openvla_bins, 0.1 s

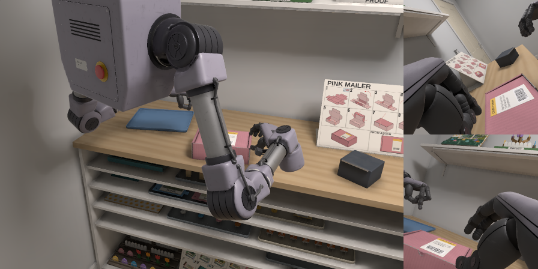R 182 20 1243, -39 28 88, 10 -93 34, 34, tips 15 22 124, 23 72 125, 5 71 125, -13 72 122, -33 73 109. L -22 -100 1470, 50 80 32, -86 45 24, 0, tips 21 -44 80, 20 -45 124, 5 -44 74, -11 -40 66, -27 -38 59. Base. Camera 1593, 1 -90 -44

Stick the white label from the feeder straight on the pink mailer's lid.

140 127 116 109 133 123 102 128 128 128 128 128 128 128 129 128 128 128 128 128 128 128 112 118 135 127 113 131 0 128 128 128 128 128 128 128 128 128 128 128 128 128 128 128 128 128 128
